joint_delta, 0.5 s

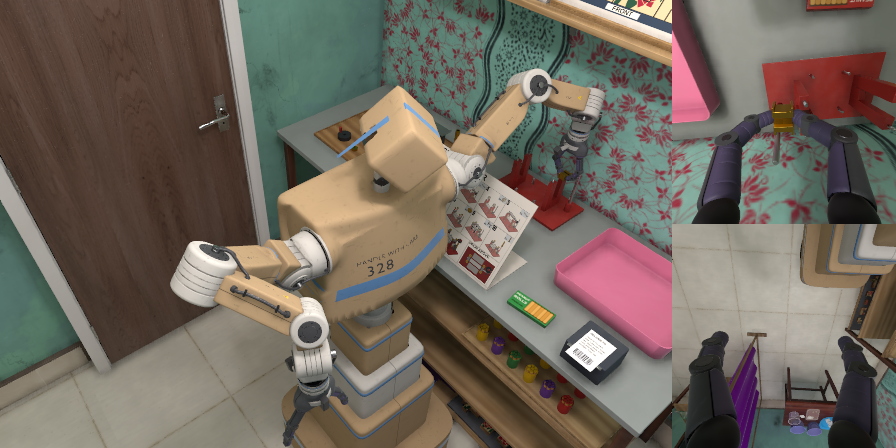R joints -14 134 16 133 -56 27 64, 274 -383 229, 0 0 -100, 0 100 0, 126, tips 0 -74 146, 0 74 147. L joints 18 122 -66 72 -54 42 59, 73 747 195, 0 0 -100, -100 7 0, 16, tips 0 16 145, 0 -17 146. Torso joints 505. Base. Camera 760 -681 1345, -58 43 -69, 61 79 -2

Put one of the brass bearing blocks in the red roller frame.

R500499499500500500499500 L463454446362526585451485t500467481i500546468 B500500500
